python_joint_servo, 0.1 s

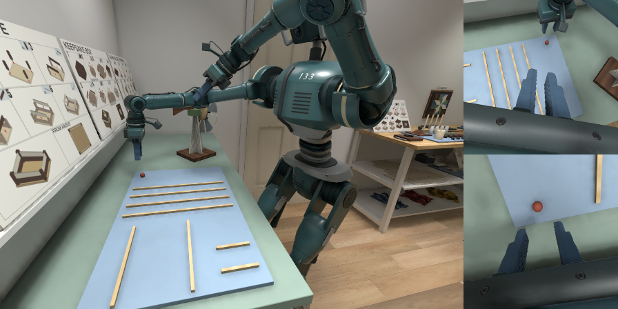R joints 74 38 -73 59 74 -87 33, 598 -331 893, 5 -1 -100, 25 97 0, 36. L joints 128 7 -100 109 -98 55 -109, 405 -137 1142, 54 -43 -72, -66 -75 -4, 13. Torso joints 396. Base. Camera 664 568 1209, -46 -82 -34, -88 48 4
right.servo_j([1.299, 0.666, -1.275, 1.022, 1.298, -1.526, 0.581])
right.gripper.move(0.036)
left.servo_j([2.241, 0.119, -1.754, 1.903, -1.716, 0.955, -1.894])
left.gripper.move(0.013)
torso.move(0.396)
base.move(0.000, 0.000, 0.000)

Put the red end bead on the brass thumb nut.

right.servo_j([1.233, 0.646, -1.270, 0.956, 1.299, -1.475, 0.545])
left.servo_j([2.241, 0.119, -1.754, 1.904, -1.717, 0.954, -1.894])
